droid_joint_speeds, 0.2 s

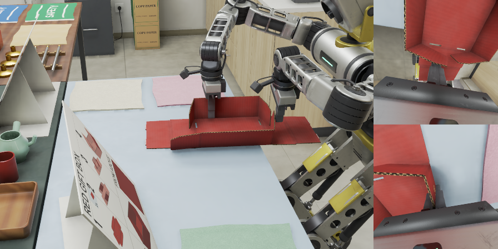R joints 107 26 -109 95 -73 75 -111, 452 -73 18, 0 6 -100, -9 -99 -6, 2. L joints 107 46 -90 133 -70 77 -99, 282 88 73, -5 -23 -97, -9 -97 24, 0. Torso joints 230. Base. Camera 753 1302 739, -14 -87 -48, -99 16 -1

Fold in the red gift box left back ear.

[0.00, 0.00, 0.00, 0.00, 0.00, 0.00, 0.00, 1.00, 0.20, 0.37, 0.26, 0.13, 0.41, 0.28, -0.14, 1.00, 0.000, 0.000, 0.000, 0.00]
